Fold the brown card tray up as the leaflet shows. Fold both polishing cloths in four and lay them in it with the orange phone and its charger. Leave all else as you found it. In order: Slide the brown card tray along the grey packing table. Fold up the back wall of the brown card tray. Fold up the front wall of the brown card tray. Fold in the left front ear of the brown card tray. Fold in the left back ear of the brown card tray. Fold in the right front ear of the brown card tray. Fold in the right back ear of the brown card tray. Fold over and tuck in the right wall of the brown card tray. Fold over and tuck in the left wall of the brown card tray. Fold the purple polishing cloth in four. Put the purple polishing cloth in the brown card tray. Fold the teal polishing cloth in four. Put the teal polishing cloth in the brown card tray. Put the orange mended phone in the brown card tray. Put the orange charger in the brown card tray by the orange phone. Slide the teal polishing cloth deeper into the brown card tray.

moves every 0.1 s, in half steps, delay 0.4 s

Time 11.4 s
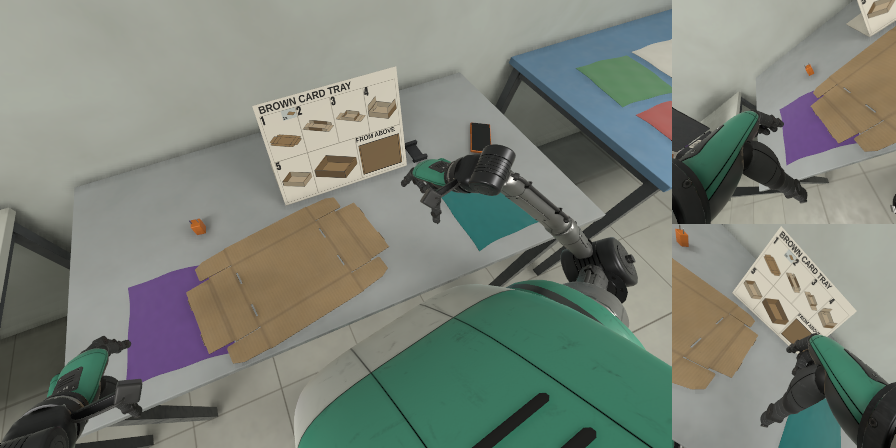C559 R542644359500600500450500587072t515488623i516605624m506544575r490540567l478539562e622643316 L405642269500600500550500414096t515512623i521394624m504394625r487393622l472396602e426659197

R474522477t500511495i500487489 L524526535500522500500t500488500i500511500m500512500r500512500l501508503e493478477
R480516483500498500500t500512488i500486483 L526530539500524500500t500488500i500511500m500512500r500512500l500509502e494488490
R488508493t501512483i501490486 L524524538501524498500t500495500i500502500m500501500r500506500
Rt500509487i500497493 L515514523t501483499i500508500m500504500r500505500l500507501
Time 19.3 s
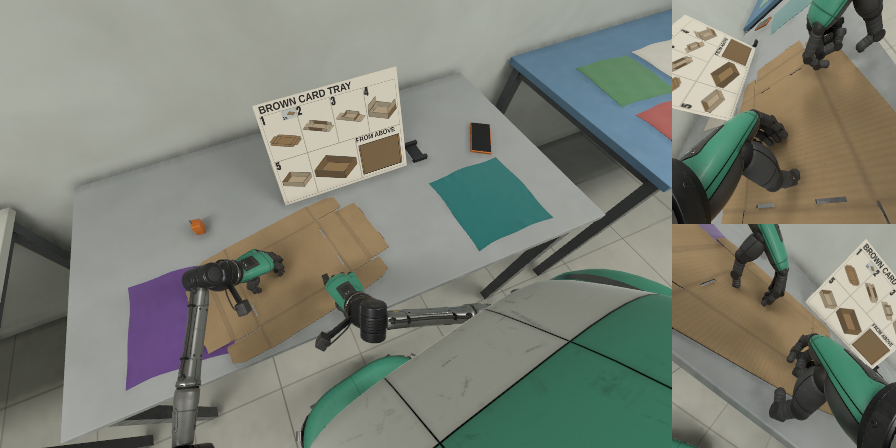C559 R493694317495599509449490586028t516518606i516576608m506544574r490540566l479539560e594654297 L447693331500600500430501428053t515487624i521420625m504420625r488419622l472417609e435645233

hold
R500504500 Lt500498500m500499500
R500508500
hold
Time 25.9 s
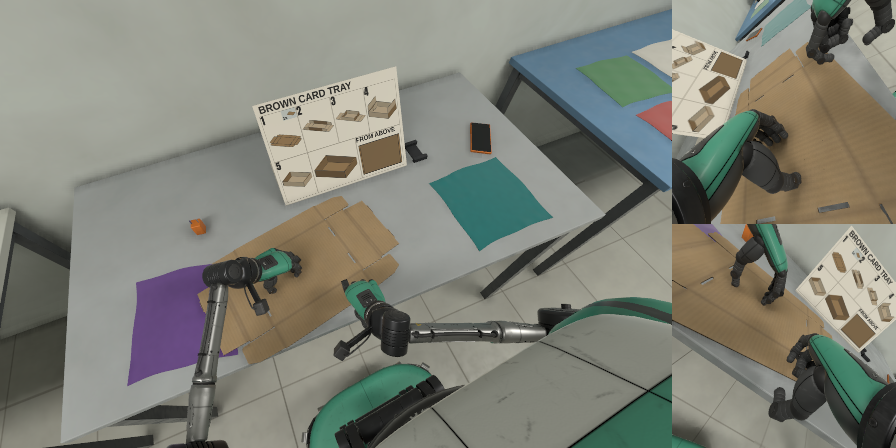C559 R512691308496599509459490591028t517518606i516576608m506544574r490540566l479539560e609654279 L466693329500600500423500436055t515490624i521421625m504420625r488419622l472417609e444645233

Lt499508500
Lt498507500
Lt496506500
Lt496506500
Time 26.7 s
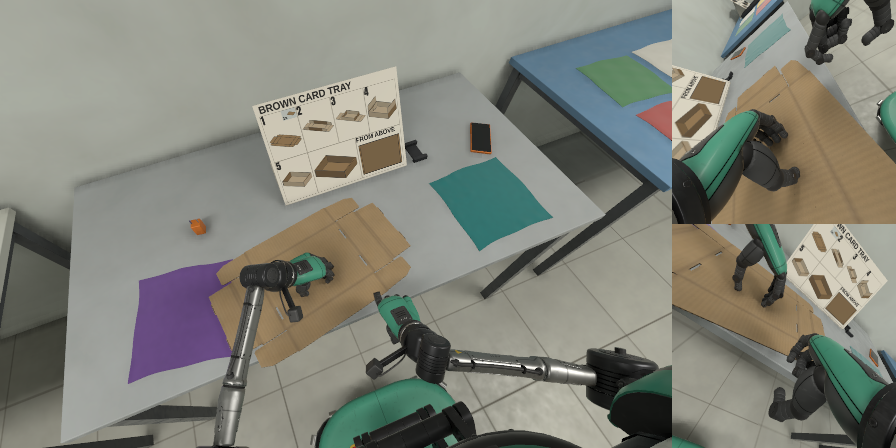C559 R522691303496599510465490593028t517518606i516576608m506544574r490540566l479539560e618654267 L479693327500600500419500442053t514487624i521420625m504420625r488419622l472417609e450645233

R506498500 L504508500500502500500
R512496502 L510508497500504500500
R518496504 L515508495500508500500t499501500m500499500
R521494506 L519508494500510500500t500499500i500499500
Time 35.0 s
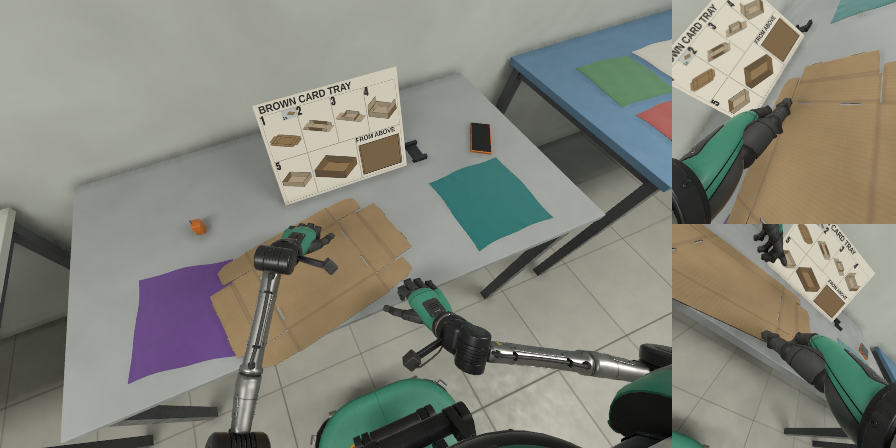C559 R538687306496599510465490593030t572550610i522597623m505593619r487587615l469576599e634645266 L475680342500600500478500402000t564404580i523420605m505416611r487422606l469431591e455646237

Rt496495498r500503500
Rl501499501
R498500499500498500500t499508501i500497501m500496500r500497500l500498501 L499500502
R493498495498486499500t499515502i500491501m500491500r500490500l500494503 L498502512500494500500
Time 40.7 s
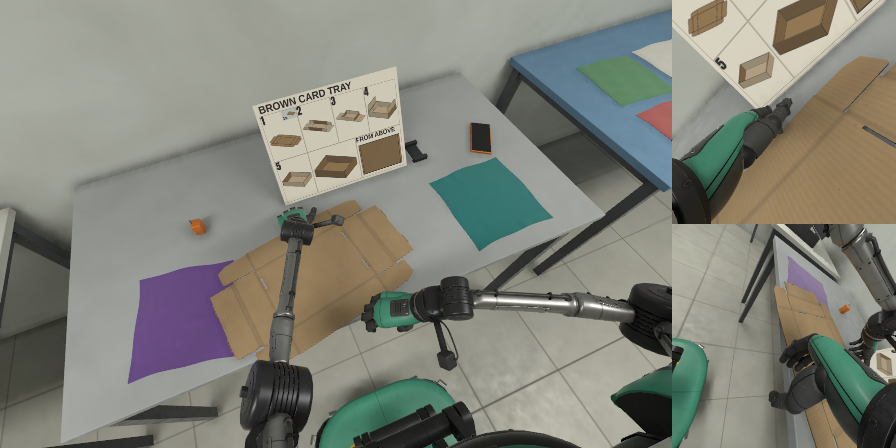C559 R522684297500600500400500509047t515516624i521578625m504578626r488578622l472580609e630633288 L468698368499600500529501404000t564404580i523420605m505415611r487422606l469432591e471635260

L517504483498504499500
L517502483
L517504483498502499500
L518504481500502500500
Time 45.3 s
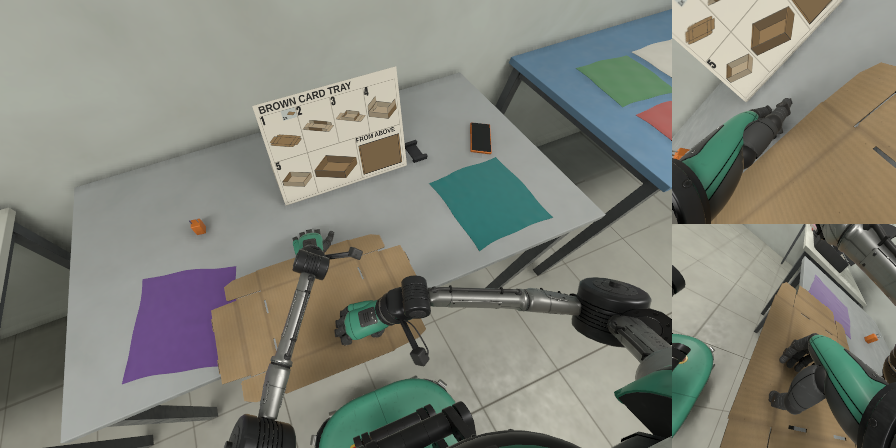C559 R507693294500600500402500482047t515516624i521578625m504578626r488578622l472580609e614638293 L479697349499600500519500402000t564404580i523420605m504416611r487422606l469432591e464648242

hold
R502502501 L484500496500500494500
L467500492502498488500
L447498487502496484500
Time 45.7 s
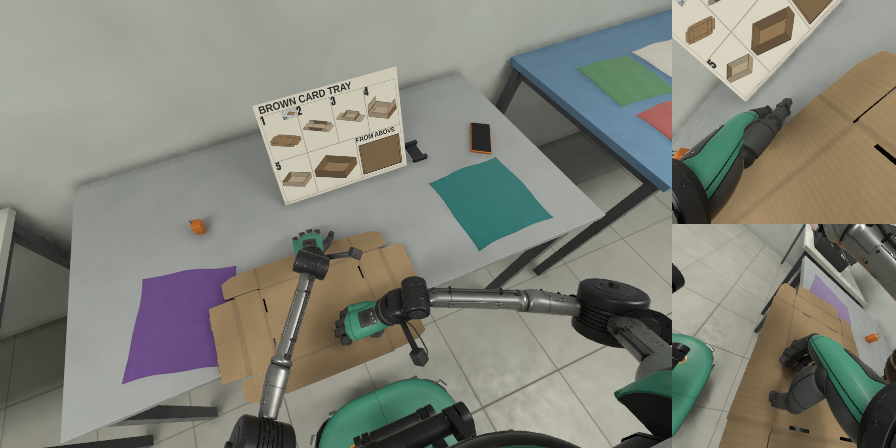C559 R507694294500600500402500482047t515516624i521578625m504578625r488578622l472580609e614639293 L479697349499600500519500402000t564404580i523420605m505416611r487422606l469432591e464648242

Rm500499499 L442498485503496482500m499499501
R500502500 L437498485503496480500m499500501
L439498486505496481500
R500502500 L445496486504498482500
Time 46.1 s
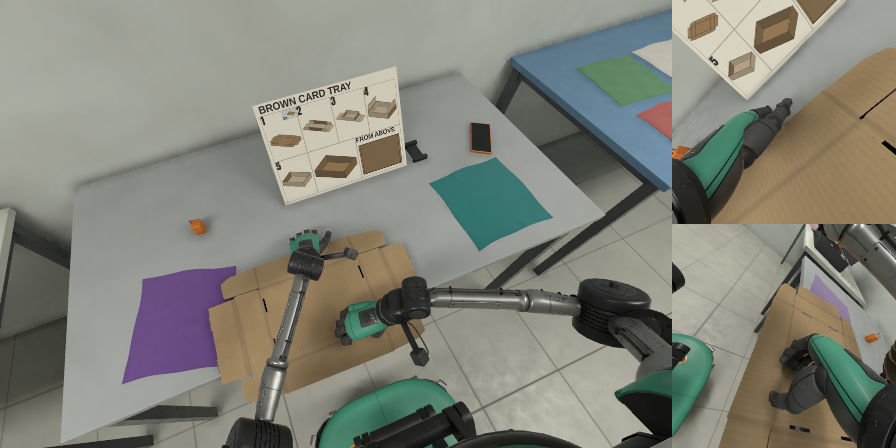C559 R507694294500600500402500482048t515516624i521578625m504579626r488578622l472580609e614639293 L475697348505600501520500402000t564404580i523420605m505415611r487422606l469432591e460648239

R500502500m500499501 L457496488504498484500m500501500
L474498495
Lm500501499
hold
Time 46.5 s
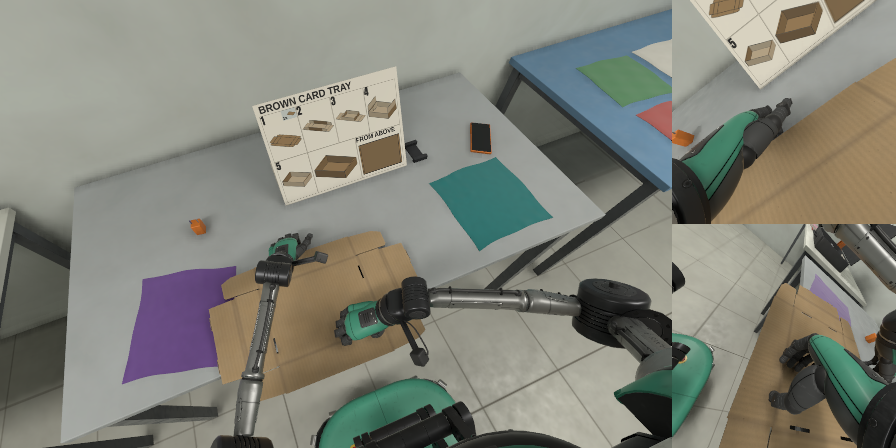C559 R507694294500600500402500482047t515516624i521578625m504578624r488578622l472580609e614639293 L462696345519598505522500403000t564404580i523420605m505415612r487422606l469432591e454647234

hold
hold
hold
hold
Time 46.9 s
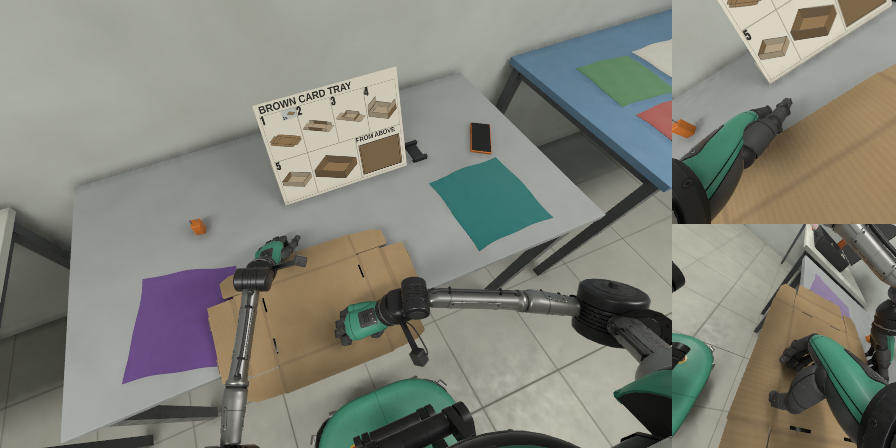C559 R507694294500600500402500482047t515516624i521578625m504578625r488578622l472580609e614639293 L459696344523597506523500403000t564404580i523420605m505416612r487422606l469432591e453647233

L503500499
hold
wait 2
L502500494
L503500486
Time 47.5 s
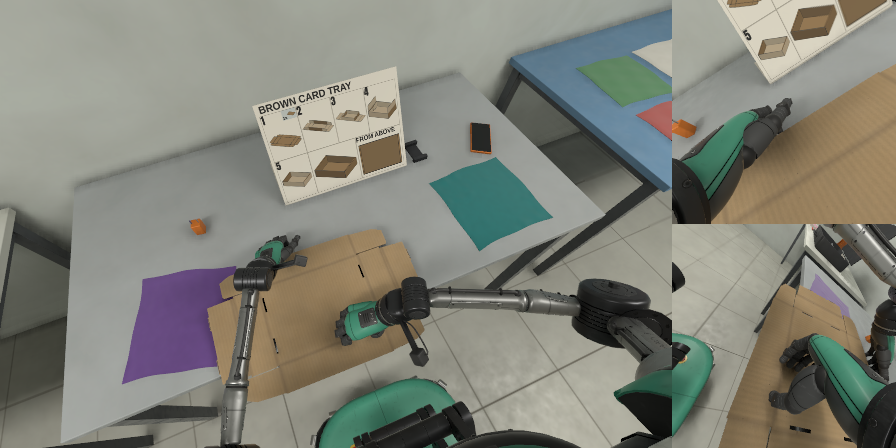C559 R507694294500600500402500482047t515516624i521578625m504578625r488578622l472580609e614639293 L459696344523597506523500403000t564404580i523420605m505416611r487422606l469432591e453647233

L506500479
L506498477
L507500475
L506500477
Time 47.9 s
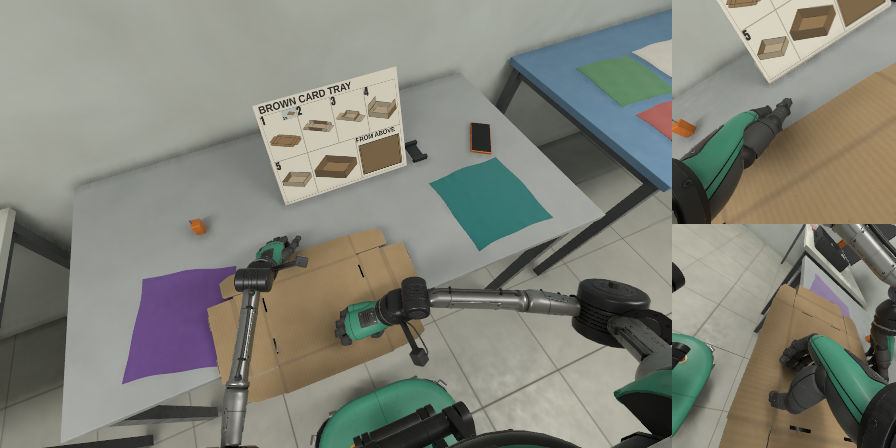C559 R507694294500600500402500482047t515516624i521578625m504578625r488578622l472580609e614639293 L460696343523597505523500403000t564404580i523420605m505416611r487422606l469432591e453647232

L506502479
L504500482
hold
Rm500501500 L501500496
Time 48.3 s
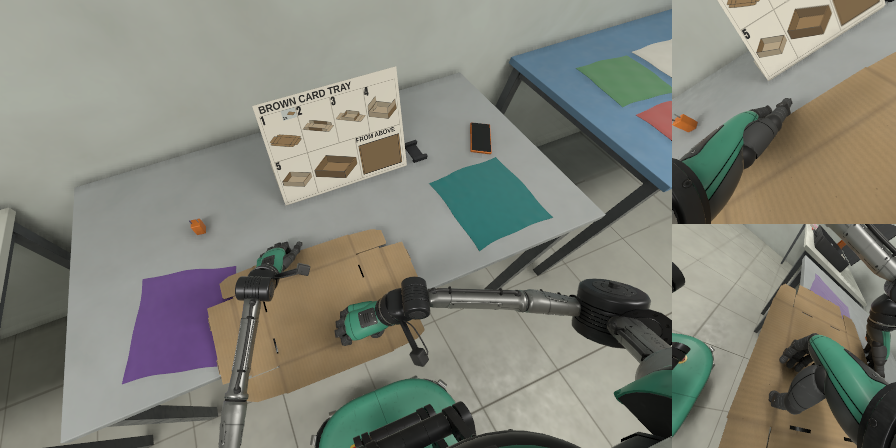C559 R507694294500600500402500482047t515516624i521578625m504578625r488578622l472580609e614639293 L461696337523597506523500403000t564404580i523420605m505416611r487422606l469432591e452649227

hold
Ll500500499
hold
R499496502m499502500
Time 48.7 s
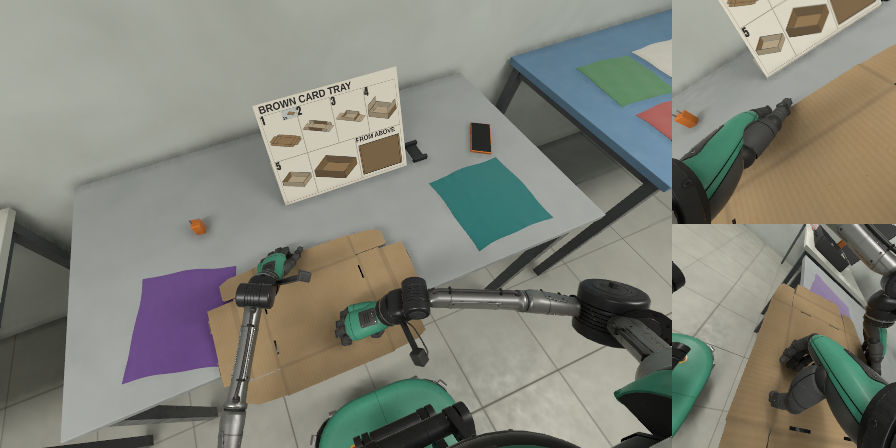C559 R507694294500600500402500482047t515516624i521578625m504577625r488578622l472580609e614639293 L461696336523597506523500403000t564404580i523420605m505416611r487422606l468431591e451649224

R499492504
R499488504
R499486504m501500500
R499488504m501499500
R498490506t500503500i500498500m500498500r500497500l500497500 Ll500500501
R495492513t500504500m500499500
R490492526t501513498i500493499m500497499 L501500498
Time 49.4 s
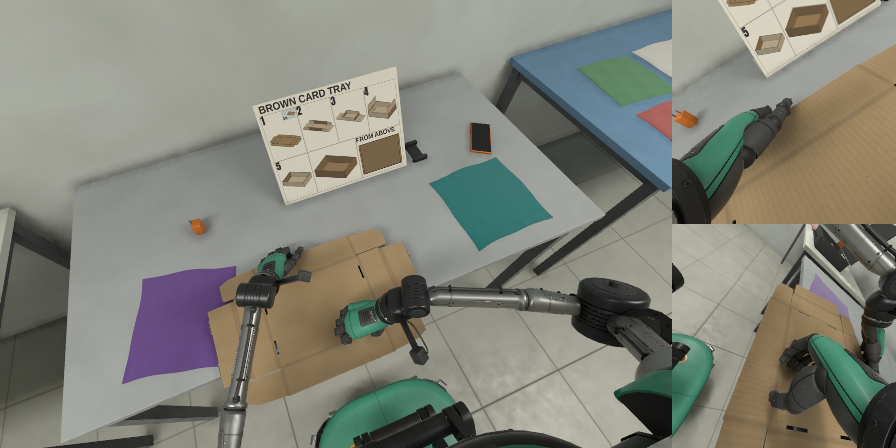C559 R507693294500600500402500482048t515516624i521578625m503579625r488578622l472580609e614638294 L461696336523597506523500403000t564404580i523420605m505416611r487422606l468431591e451649224

R488494538500502500500t500502500i500499500m500499500
R487494546t501509499i500495500m500496500 L501500498
R486492550500502500500t500494501i500502501m500499501 L501500496
R483490551
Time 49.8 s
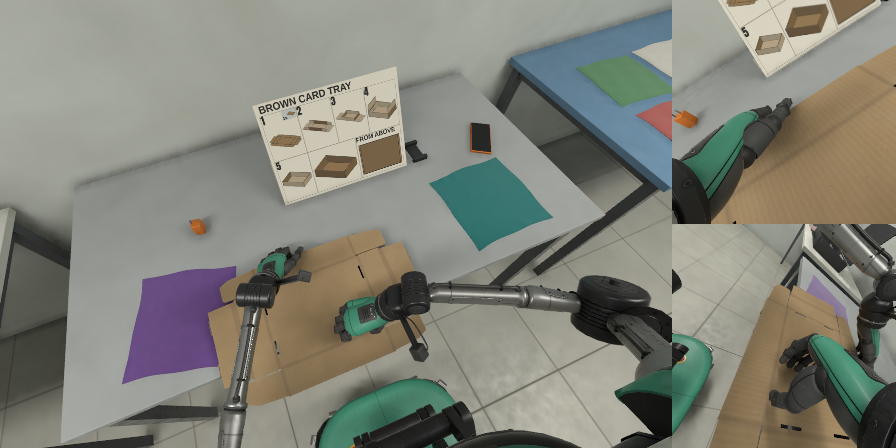C559 R506691297500600500402500482040t515521624i521575625m504577625r488576622l472578609e613637295 L461696335523597506523500403000t564404580i523420605m505416611r487422606l468431591e451649224

R484492549500502500500i500503500 L501500496
R484492548
R488494543500502500500 L501500496
R489496534
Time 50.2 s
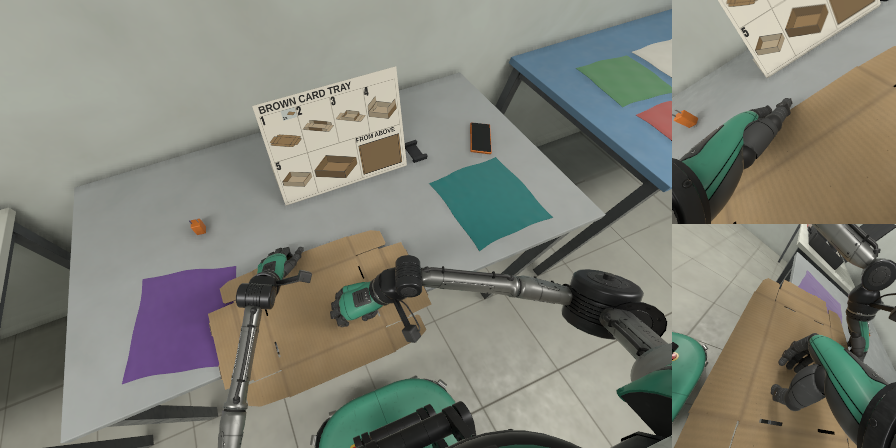C559 R504690306500600500401500484036t516523624i521573625m504574625r488575622l472577609e608636297 L462696335523597506523500403000t564404580i523420605m505416611r487422606l468431591e451649224

R495504519
R499510508 L501500498
R500514500 L501500496
R500518500 L502500494
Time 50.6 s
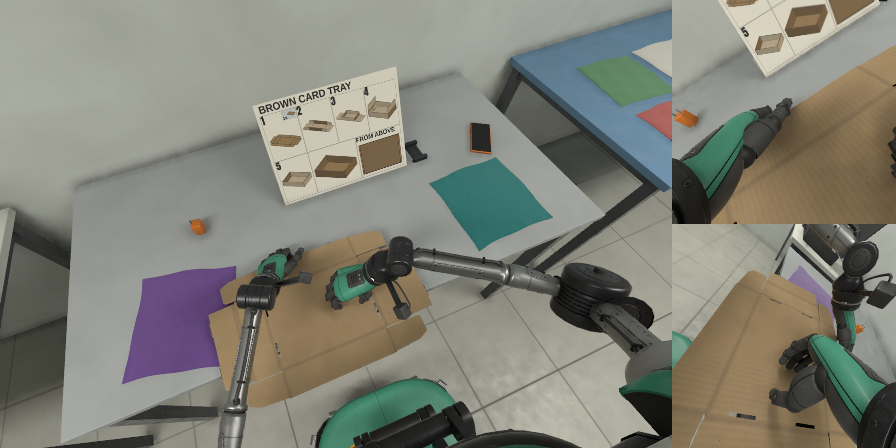C559 R500688316500600500401500485041t515519624i521575625m504575625r488575622l472577609e604635299 L462696335523597506523500403000t564404580i523420605m505416611r487422606l468431591e451649223

R500518500
R500520500m500501500 L501498496
R503522499 Ll500500499
R504524500 L501498498m501500500
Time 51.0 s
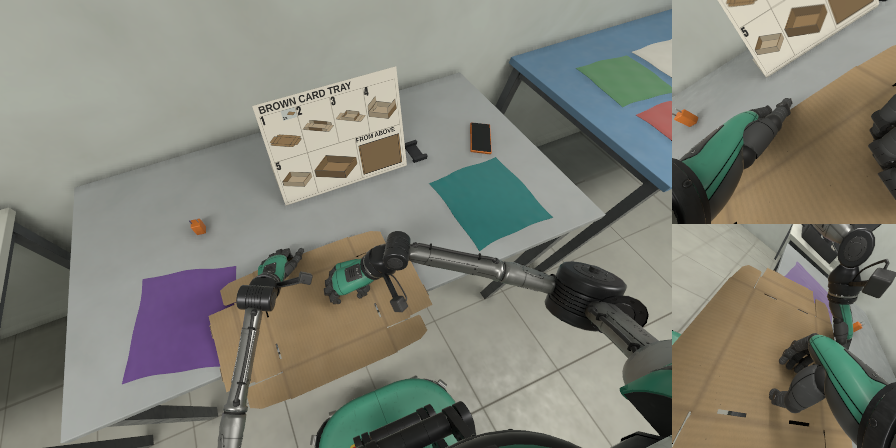C559 R500690317500600500401500485041t515519624i521575625m504575625r488575622l472577609e603635299 L462696334523597506523500403000t564404580i523420605m505416611r487422606l468431591e451650223

Rm499504502 Ll500501499
Rm499505502
L502498501
R506518502m499506503 Lm499501501
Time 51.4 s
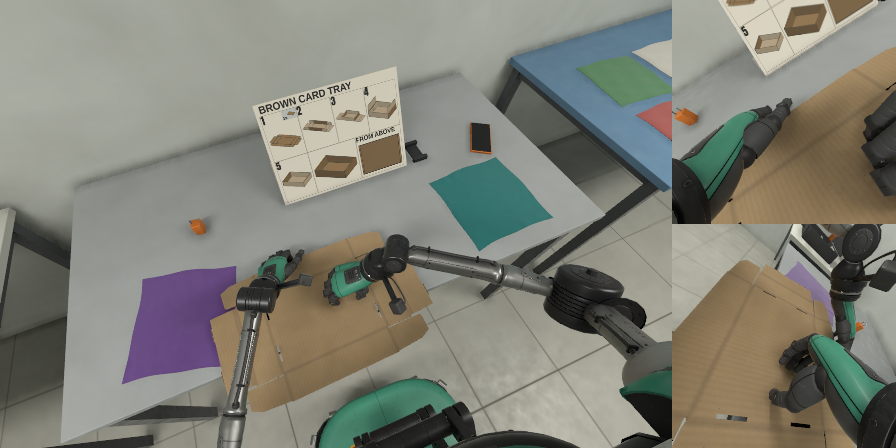C559 R499692317499600500401499485040t515519624i521575625m504572624r488575622l472577609e603636298 L462697333523597505523500403000t564404580i523420605m505416611r487422606l468431591e451650222

hold
R502518505t500499500i500500501
R500518506499498497500m499507503
R497518509
R495518513501496496500m500509503
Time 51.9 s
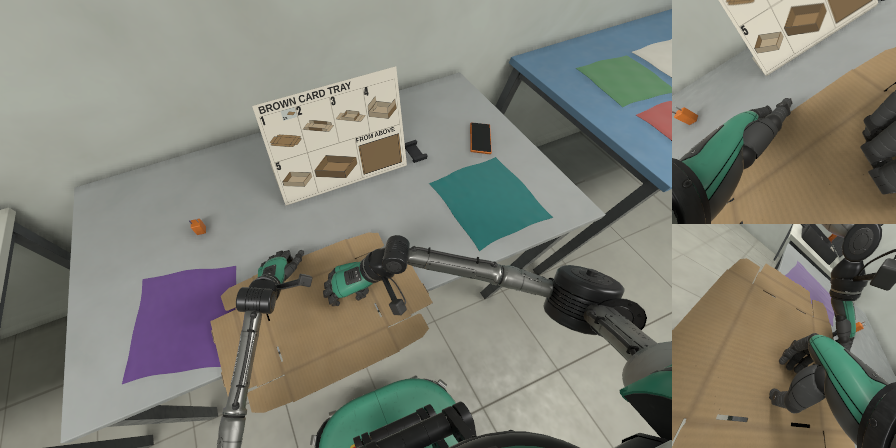C559 R499693317499600500401499484040t515519624i521575625m504573624r488575622l472577609e603636298 L462697333523597505523500403000t564404580i523419605m505416611r487422606l468431591e451650222

R493516514501496496500t498501500i499503500m500510503 Ll501502500
R493516514500496496500t498502500
R493516512499496497500t498502500i499505500m499510503
R496518511m499511503
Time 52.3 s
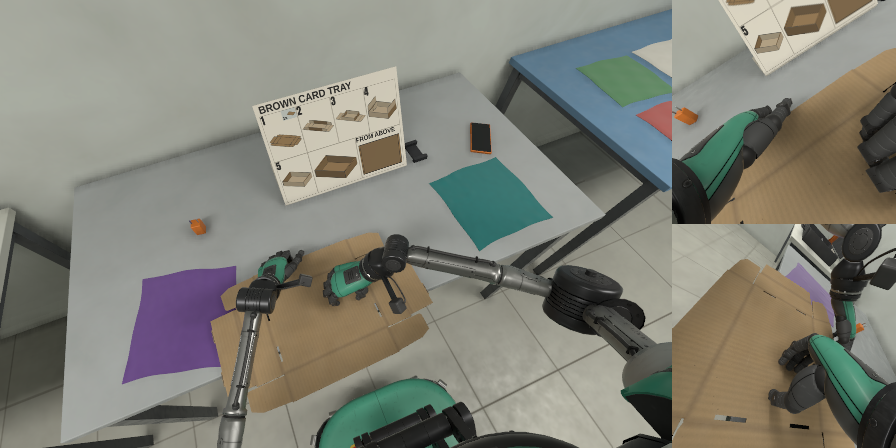C559 R499693317498600500401498483041t517517624i522573625m504572624r488575622l472577609e601636299 L462697333523597505523500403000t564404580i523419605m505416611r487422606l468431591e451650222

R497520508501498498500 Lm500500501
R500524506t496503500i500502501m499511503 Li501500499
R500528504
R501530503t495504500m499510503 Lm499500501
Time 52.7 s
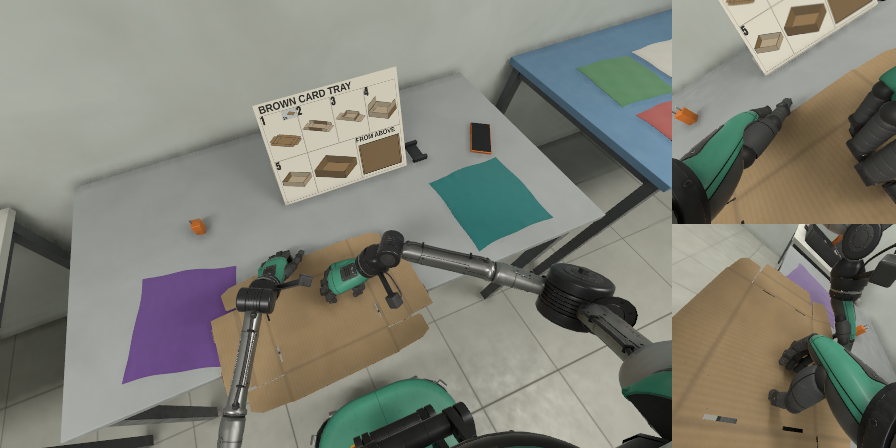C559 R497693319499600500402499480042t517517624i521575625m504573625r488575622l472577609e599636299 L462697333523597505523500403000t564404580i523420605m505416611r487422606l468431591e451650222

Li500501499l500501499
Rt494505499
Rt493505499 Lm500500501
Rm500508502 Ll501501498
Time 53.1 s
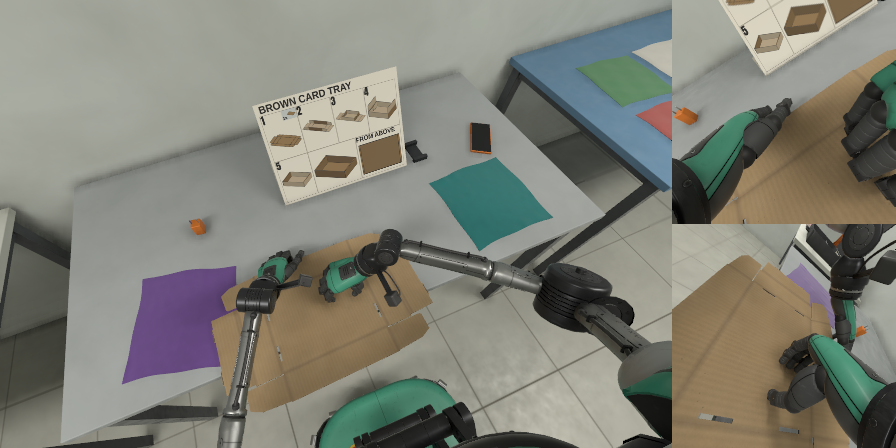C559 R496693320499600500402499479044t518516625i521575626m504576626r488575622l472577609e598636299 L462697333523597505523500403000t564404580i523419605m505416611r487422606l468431592e451650222

Rt494505499i500502500 L500498504500498500500
L504496506500494500500
L509494505500490500500l500502499e504502500
R504530501t494505500 L512492507502488501500
L514492507502488501500m500499501
L514490503l501503499
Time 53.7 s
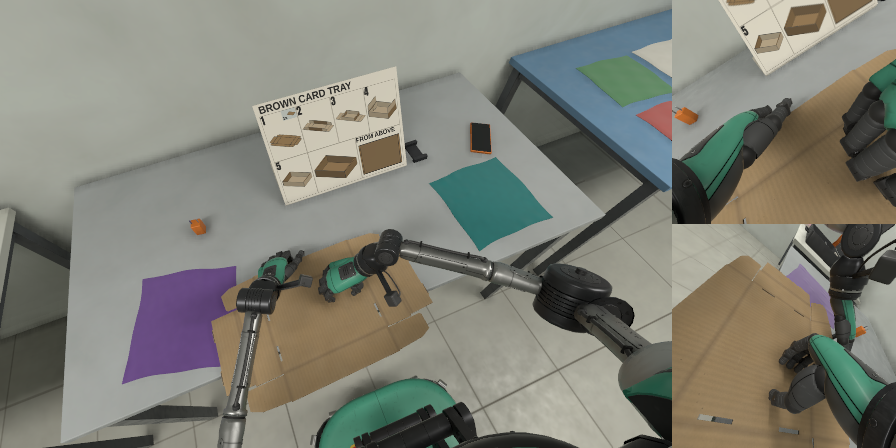C559 R496693320499600500402499479043t515518624i521575625m504576625r488575622l472577609e598636299 L462696333523597506525500403000t564404580i523420605m505416611r487422606l469431591e451650222

Rt494506499m499508502 L511488498499496502500m500500499
Ri499503500 L508488496
L508488495l502504499
Rm500507502 L508488495
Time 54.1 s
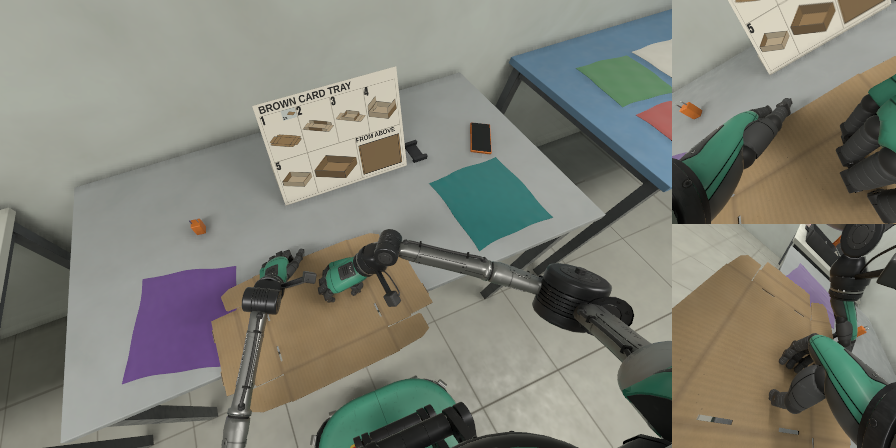C559 R496693320499600500402499479043t515518625i521575625m504576625r488575622l472577609e598636300 L464696333524597507531500405000t564404580i523420604m505415612r487422606l468430591e453651222

L508488495l502505499
L507488494
L507488494i500499501l501506498
Rt494506499 L507488494
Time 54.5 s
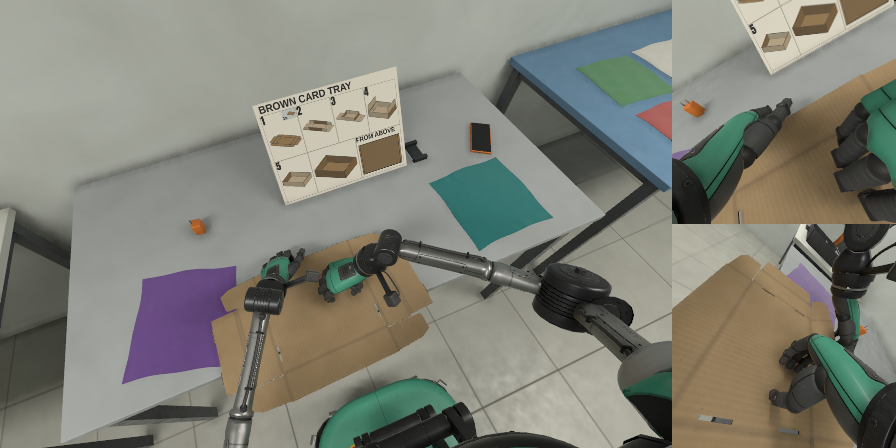C559 R496693320499600500402499479043t515518624i521575625m504576625r488575622l472577609e598636299 L465694332523597507532499405000t564404580i523420604m505416611r487422606l468430591e452651221

L507490494
L507490494l501505498
Rt494507499i500501500m500506502 L507492494
Ri500501501
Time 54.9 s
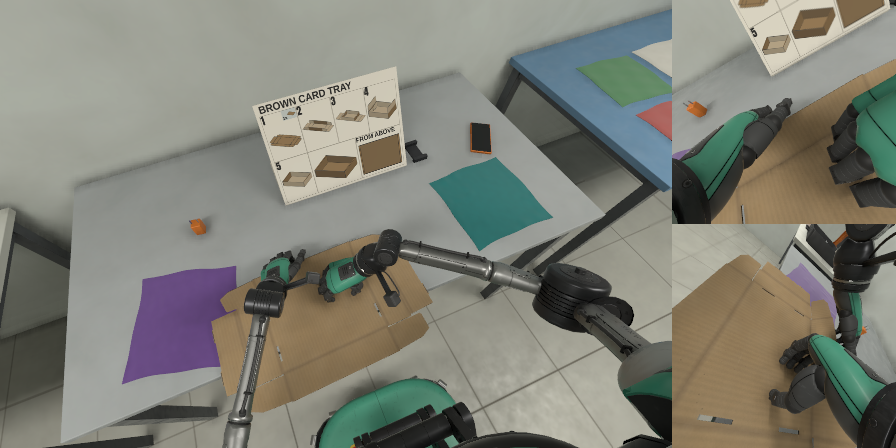C559 R496693320499600500402499479043t515518624i521576625m504576625r488575622l472577609e598636299 L465692330523597507532499405000t564404580i523420605m505416611r487422606l469431591e452651219

L504496500
hold
Rm499505502
R506530502501500496500
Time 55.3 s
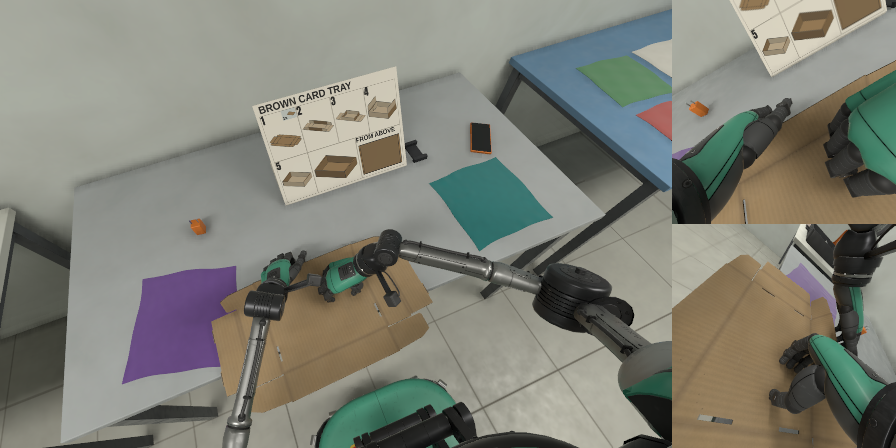C559 R496693320499600500402499479043t515518624i521576625m504576625r488575622l472577609e598636299 L466691329523597507532499405000t564404580i523419605m505416611r487422606l469432591e451651218

R506530500511500500500t496505500 L505494498l500504498
R507530498521500501500t497504500i500502500 L507492492
R508530496525500501500t500502500 L508492490
R508532496527500502500t500501500m500503501 L507492488
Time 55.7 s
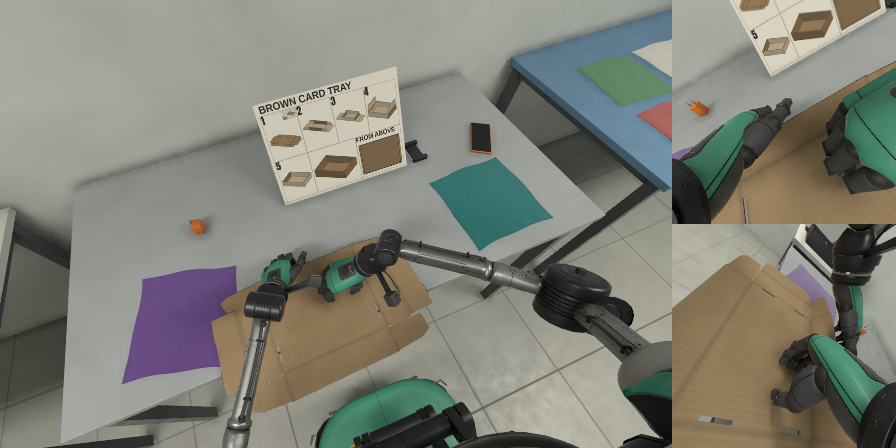C559 R496693320499600500402499479041t512520624i521575626m504576625r488575622l472577609e598636299 L466691329523597507532499405000t564404580i523419605m505416611r487422606l469432591e451651218

R510532497527500502500t501501500i500503501 L507492488
R510532497528500500500t502501501m501499500 L507494488
R511532498528502500500t503500501i500504502m501496499 L507496488l501504498
R511532498526502499500t503499500i500505502m500496498 L507498488
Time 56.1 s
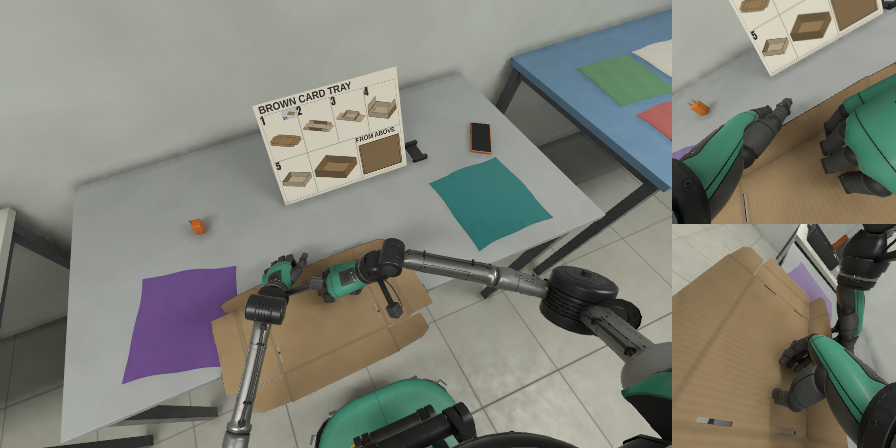C559 R496693319494599516402498479041t511521624i521574624m503579627r488575622l472577609e602637298 L467690326523597507532499405000t564404580i523419605m505416611r487422606l468432591e451651216

R510532502518502496500t504498499m500497498 L507498486
Ri501506502 L507500486l501504498
Rt503498500i502507502 L506502485
Ri502508502 L506506485l501504498
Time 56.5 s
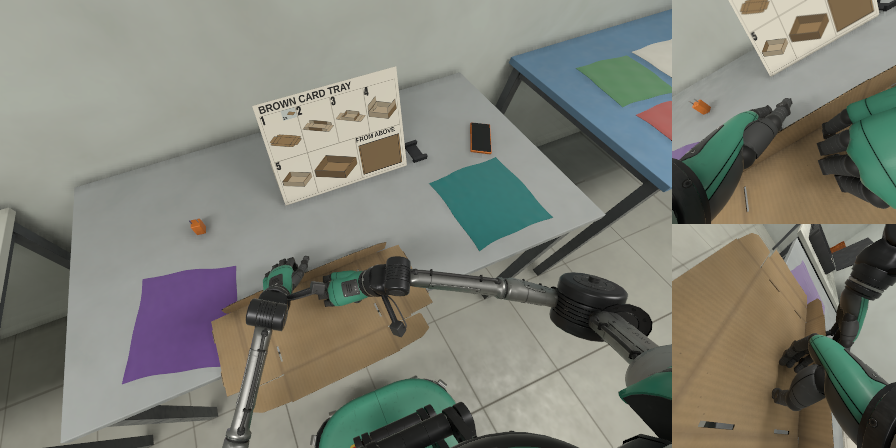C559 R496693318489594533402497479039t512521625i520573624m504577626r488575622l472577609e606639295 L469689324523597507531500405000t564404580i523419605m505416611r487422606l468432591e451651214

R510532508t502498500 L505506487500498500500
Ri502509502 L507508488
Rt502497500 L507510486
Rt502497501i502510502 L505510487
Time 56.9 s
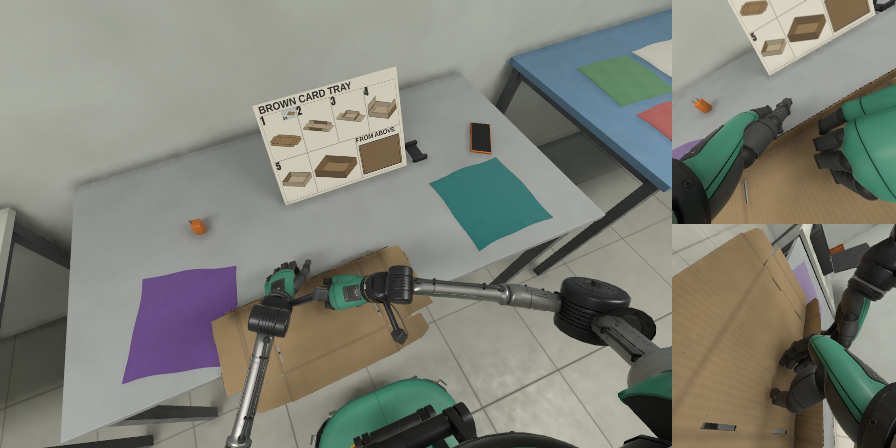C559 R496693318489592536402496478039t515520624i520572625m504575625r488575622l472577609e607639295 L470689321523597507531500405000t564404580i523419605m505416611r487422606l469432591e451651211

Rt501498501 L503508492
Ll500503500
Rt501497501i503510502 L501506498
Ri503511502 Ll499503500
